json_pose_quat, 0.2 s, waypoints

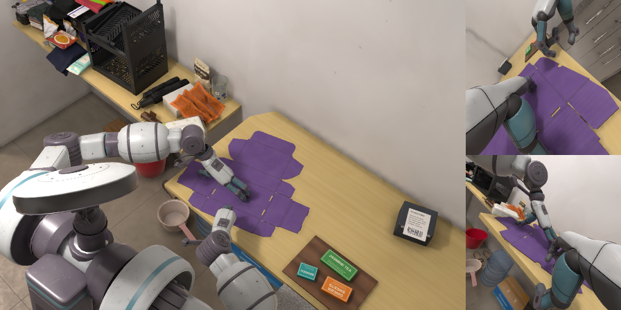R 493 -75 926, 31 9 -95, 91 27 32, 35, tips 23 20 140, 23 96 141, 8 54 93. L 653 47 897, 21 -1 -98, 0 100 -1, 119, tips 21 45 129, 29 -161 130, 6 -160 131. Base. Camera -294 -599 2486, 53 34 -77, 57 -82 3
{"right": {"position": [0.493, -0.075, 0.926], "rotation": [0.098, 0.590, 0.791, 0.129], "gripper": 0.035, "thumb": [0.023, 0.020, 0.140], "index": [0.023, 0.096, 0.141], "middle": [0.008, 0.054, 0.093]}, "left": {"position": [0.653, 0.047, 0.897], "rotation": [0.107, 0.000, 0.994, -0.004], "gripper": 0.119, "thumb": [0.021, 0.045, 0.129], "index": [0.029, -0.161, 0.130], "middle": [0.006, -0.160, 0.131]}, "base": [0.000, 0.000, 0.000]}

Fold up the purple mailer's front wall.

{"right": {"middle": [0.008, 0.054, 0.092]}, "left": {"position": [0.645, 0.042, 0.893], "rotation": [0.106, 0.027, 0.994, -0.013], "thumb": [0.024, 0.044, 0.130], "index": [0.031, -0.159, 0.131]}}
